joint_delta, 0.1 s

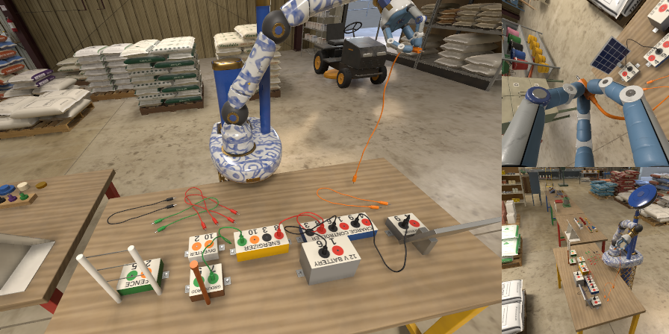R joints -76 24 10 55 -55 87 -107, 326 497 586, 79 10 -60, -60 -7 -80, 8, tips 0 -10 144, 12 4 145, -12 4 145. Torso joints 581. Base. Camera 949 -45 714, -80 9 -60, 15 99 -6

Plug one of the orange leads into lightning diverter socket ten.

R500500500500500500500492t500501500i488498494m512498494 B500500500
